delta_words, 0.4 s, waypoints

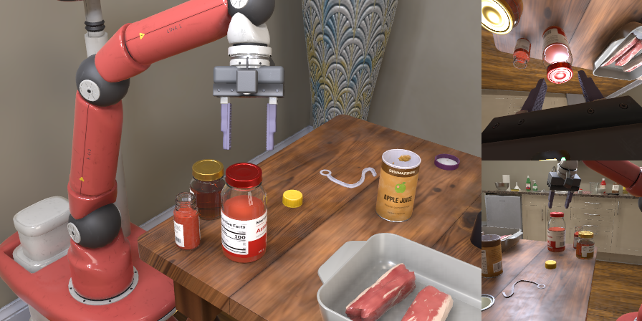R 9 451 847, -2 90 -45, 99 -3 -12, 58. Camera 649, 0 50 87, 100 1 0

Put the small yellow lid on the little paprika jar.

R right 40 down 40 away 80 tipaway 2 ccw 40 tipright 1 open 3
